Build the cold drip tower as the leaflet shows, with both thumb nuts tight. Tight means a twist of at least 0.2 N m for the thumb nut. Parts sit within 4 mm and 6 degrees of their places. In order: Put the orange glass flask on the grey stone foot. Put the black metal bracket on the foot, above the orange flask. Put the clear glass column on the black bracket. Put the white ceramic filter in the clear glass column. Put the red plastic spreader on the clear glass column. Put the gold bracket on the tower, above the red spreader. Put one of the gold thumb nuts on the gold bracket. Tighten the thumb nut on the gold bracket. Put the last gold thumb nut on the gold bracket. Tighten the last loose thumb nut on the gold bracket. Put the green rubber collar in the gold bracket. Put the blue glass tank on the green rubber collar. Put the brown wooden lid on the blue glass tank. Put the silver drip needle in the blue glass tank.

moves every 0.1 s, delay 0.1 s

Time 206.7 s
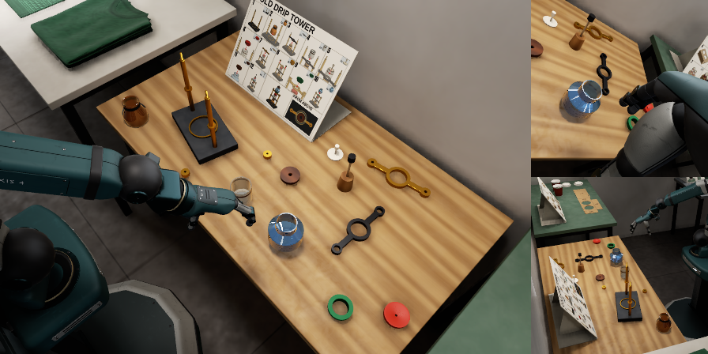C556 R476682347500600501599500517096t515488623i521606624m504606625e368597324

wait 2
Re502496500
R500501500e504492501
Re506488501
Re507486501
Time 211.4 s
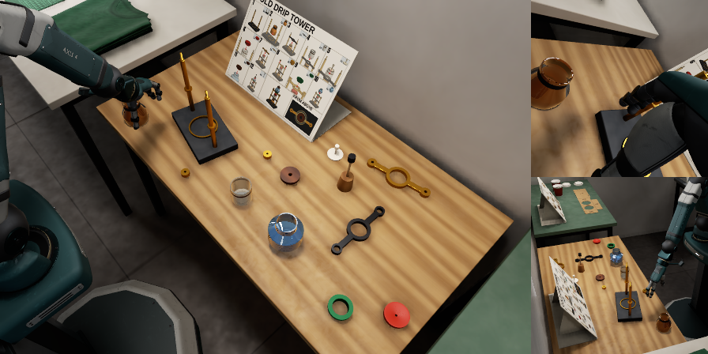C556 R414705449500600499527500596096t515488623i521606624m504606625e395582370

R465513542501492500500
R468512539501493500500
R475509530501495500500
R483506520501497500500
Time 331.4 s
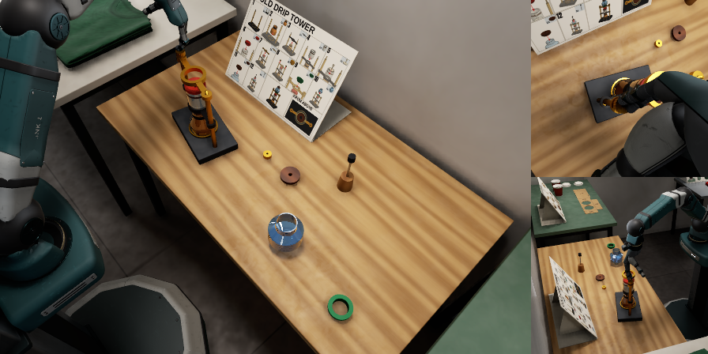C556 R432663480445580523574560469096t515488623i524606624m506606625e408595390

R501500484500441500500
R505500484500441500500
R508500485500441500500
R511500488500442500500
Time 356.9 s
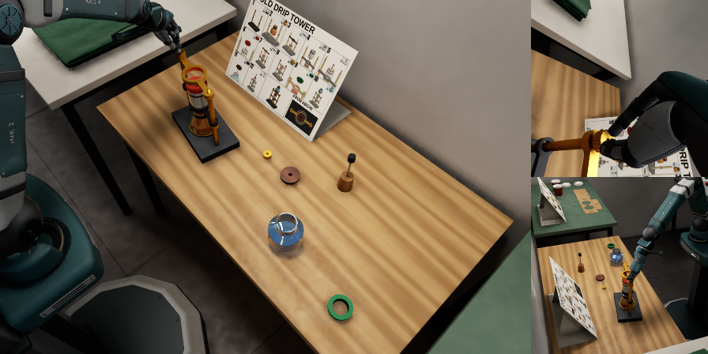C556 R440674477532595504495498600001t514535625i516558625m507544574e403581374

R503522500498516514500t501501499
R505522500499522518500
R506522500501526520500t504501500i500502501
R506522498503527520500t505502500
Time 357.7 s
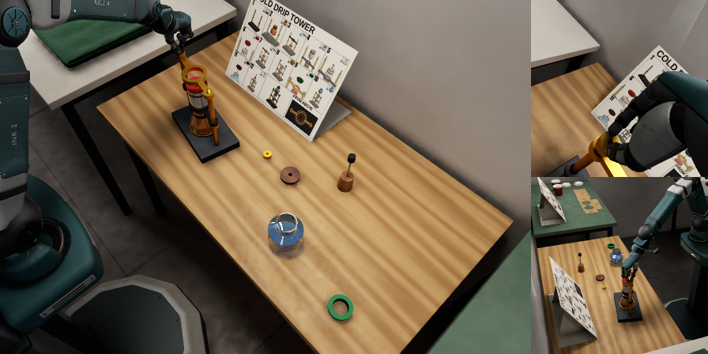C556 R441674477488598512557497582000t508536623i517558625m507544574e405582374

R503523497506516511500t515500501i498503501
Rt516500502
Rt516499502i498503501
Rt517498502
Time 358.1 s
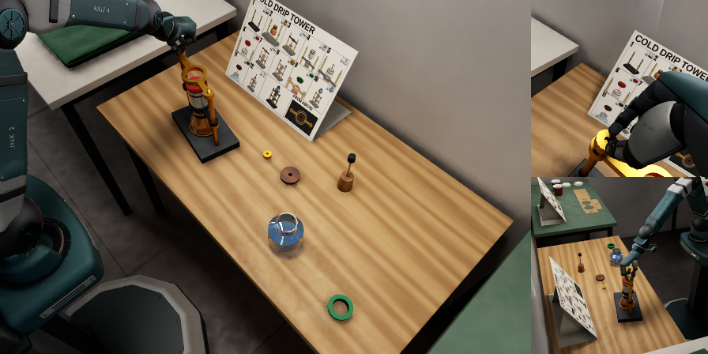C556 R442674476480595523570498571000t510538623i516558625m507544574e405581372

Rt517497501i498503501
R499523503t518497501
hold
Rt519497501
Rt520496501
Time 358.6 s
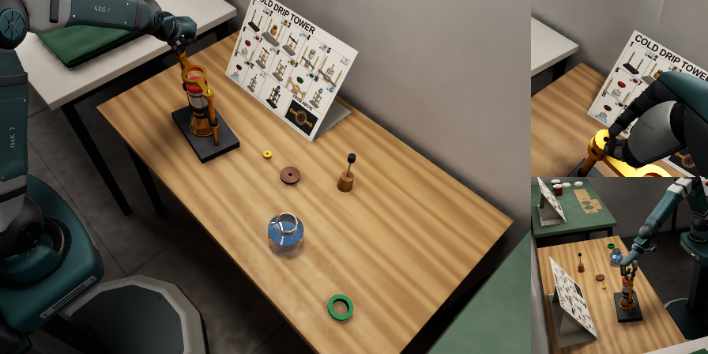C556 R442674476480595523570498571000t511537624i516558626m507544574e405581372

Rt521496500
hold
Rt522496500i498505500
Rt520497501
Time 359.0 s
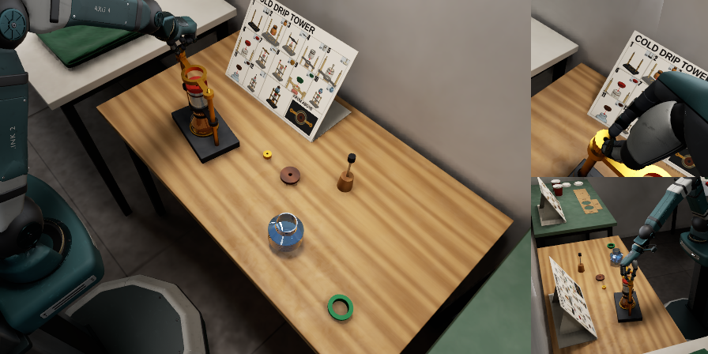C556 R442674476480595523570498571002t522534624i516557625m507544574e405581372

R497519501t496501501
R496510500t488502501i497509503
R496503500t487502500i497509503
R497496501t489502499i497509503
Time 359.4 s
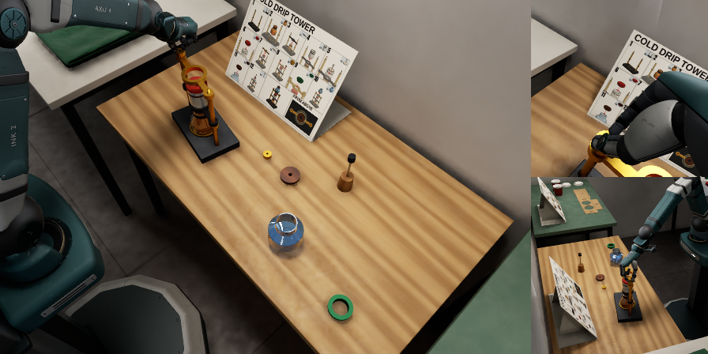C556 R442674476479595523571498571002t524534625i516557624m507544574e405581372

R498492502t491501499
Rt495500500i499501501
Rt499500500i501495499
R500500500
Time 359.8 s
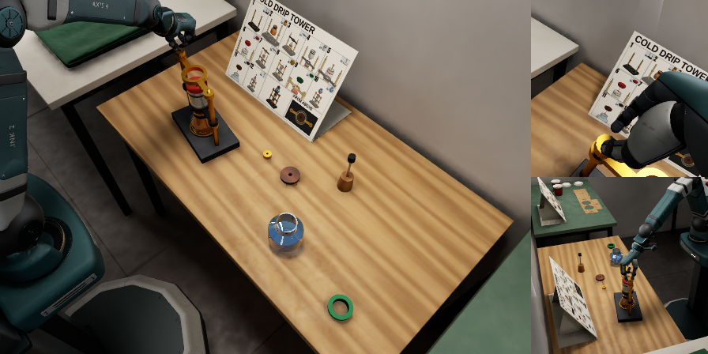C556 R441672476479595522571500571004t514535624i515564627m507544574e405580371

Ri501495499
R502496498t501490500i500508499
R508488495499501499500t500483500i499516499
R519484490498501498500i499515500
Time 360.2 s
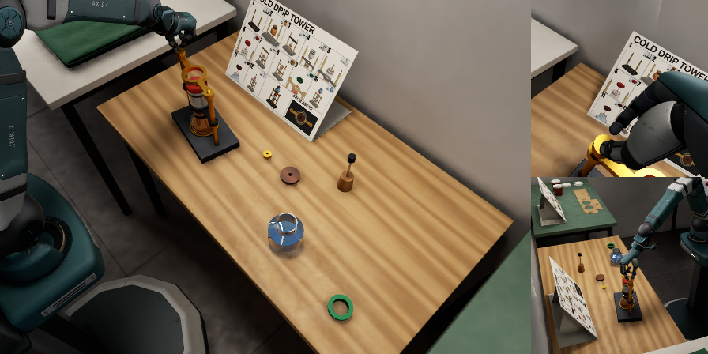C556 R442671476479595522571500570007t515531624i516563625m507544574e405580371

R532487483497501496500
R541493478497501495500i500503500
R545497476496502495500
R546502475496502495500
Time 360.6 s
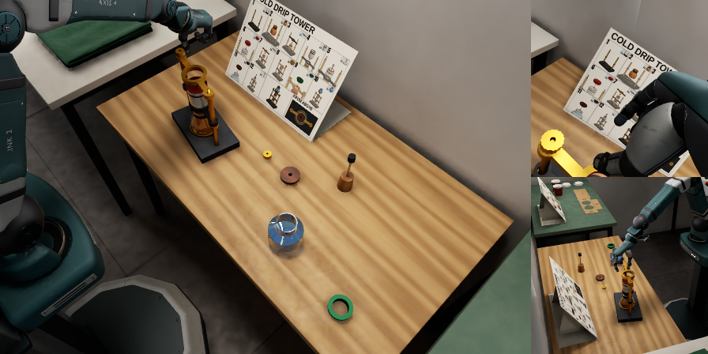C556 R457666468485597518572499569026t515519624i515575625m507544574e407578367

R546509474495502495500
R543516473495501496500
R539524472495501496500
R535529473496501496500
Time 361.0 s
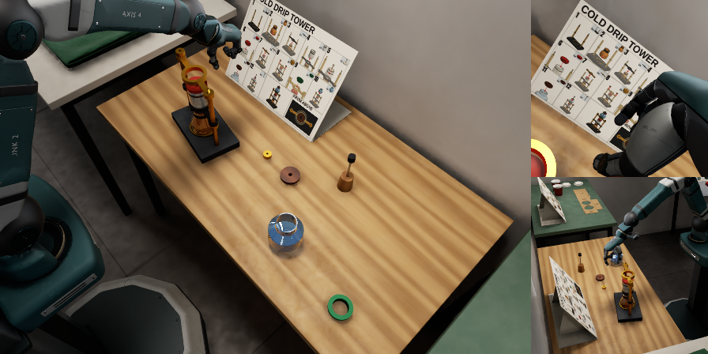C556 R475671457491599511574499568027t515518624i515575625m507544574e413580365

R532534473496501496500
R531536474496501497500
R530537474496501497500
R528538475497501497500
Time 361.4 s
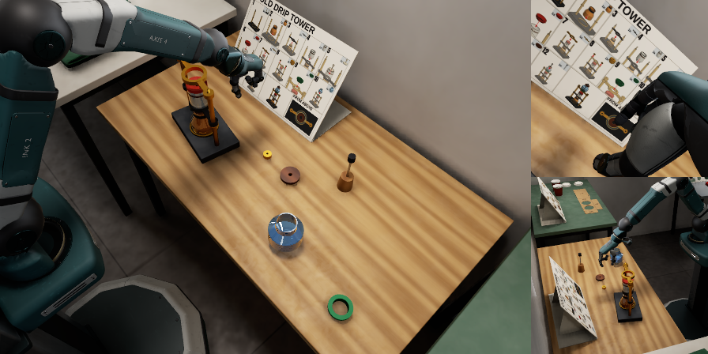C556 R489685445496600505575499567027t515518624i515575625m507544574e421583367

R526540476497501497500
R522544480497501498500
R516547485
R511549490499500499500
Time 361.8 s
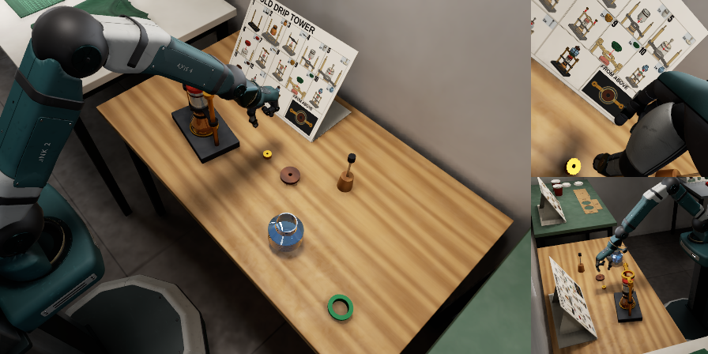C556 R499704436499600501576500566027t515518624i515575625m507544574e430591370

R506547495
R502541497
R500530499
R500517499
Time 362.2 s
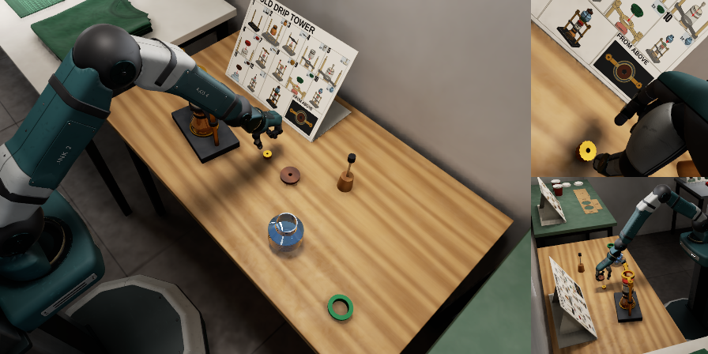C556 R501723434500600500576500565027t515518624i515575625m507544574e439601375

R500507500
R500502500500500500500
hold
hold
R500508499
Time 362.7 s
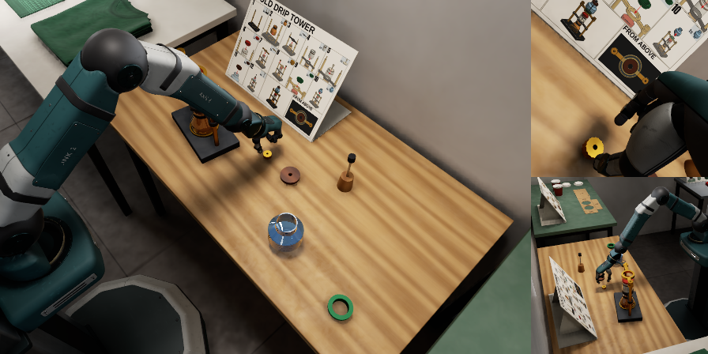C556 R501726434500600500576500565027t515518624i515575625m507544574e440604377

R500516499
R500519500
R500518500
R500516500
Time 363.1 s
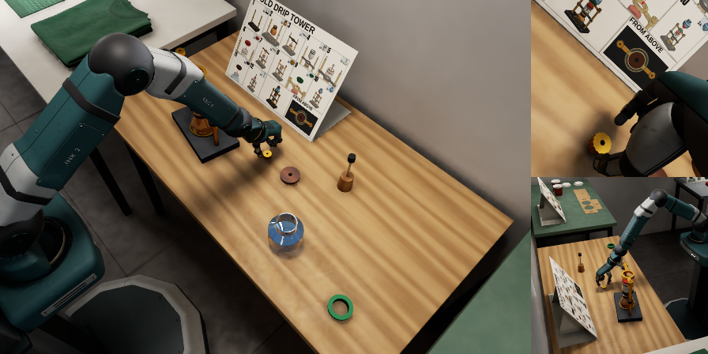C556 R501732434500600500576500565027t515518624i515575625m507544574e442608378

R500513500
R500508500
R500502500
hold
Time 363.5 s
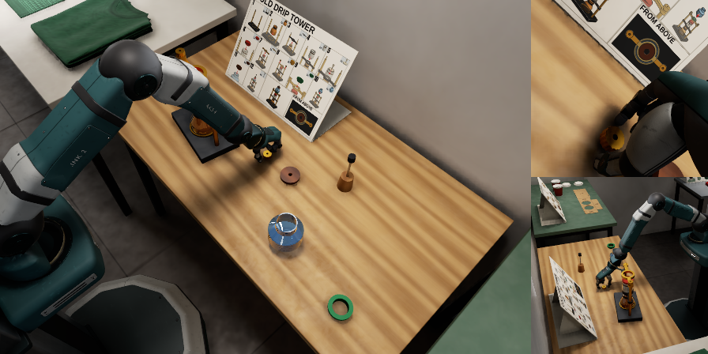C556 R501737434500600500576500565027t515518624i515575625m507544574e444612380

hold
Rt500507500i500494500
Rt500513500i500488500
Ri500488500
Rt500510500i500489500
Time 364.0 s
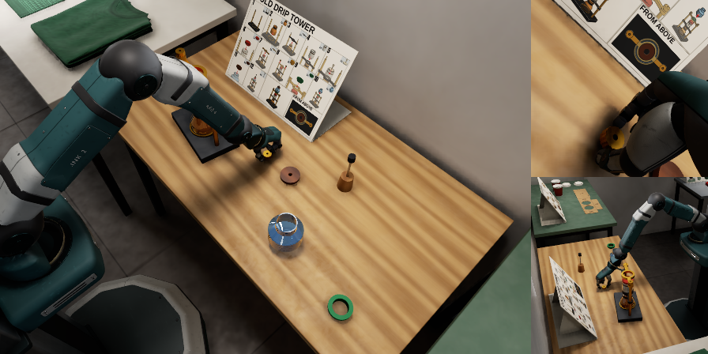C556 R501737434500600500576500565015t515526624i515568625m507544574e444612380

Rt501502499i501497499
Rt501507498i501493498m500500497
Rt501512496i502488496
Ri502489496m500500497
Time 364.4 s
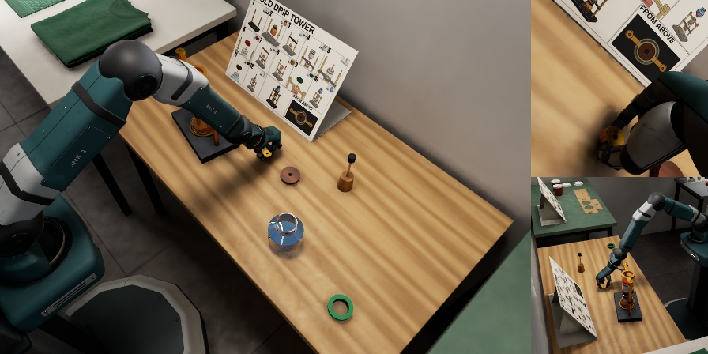C556 R501737434500600500576500565011t515529624i515565625m507544573e444612380

Rt501513496i502487496m500500497
Rt501513497m500500497
Rm500500497
Rm500500497
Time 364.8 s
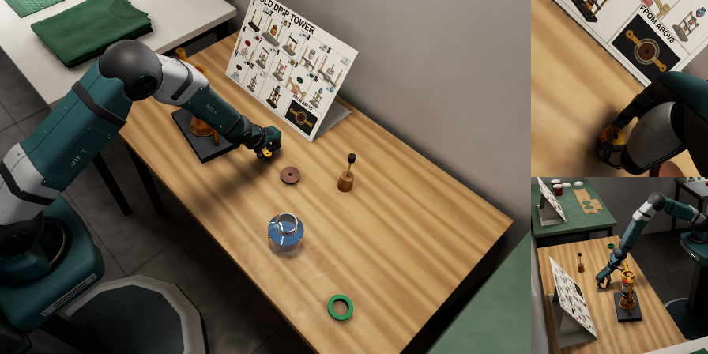C556 R501737434500600500576500565010t515529624i515564625m507544569e444612380

hold
R500498500m500500497
R500489500
R500476500m500500497
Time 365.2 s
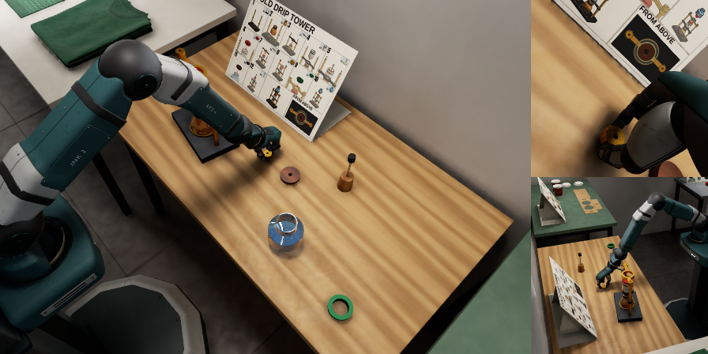C556 R501736434500600500576500565010t515530624i515564625m507544566e444612380

R500462500
R500452500
R500447500
R500445500
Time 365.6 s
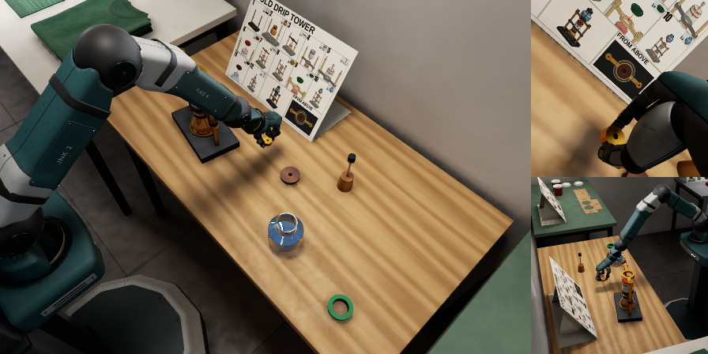C556 R501719434500600500576500565010t515530624i515564625m507544563e439602375

R499444500
R496445500
R490447501500499500500
R482449502500497500500
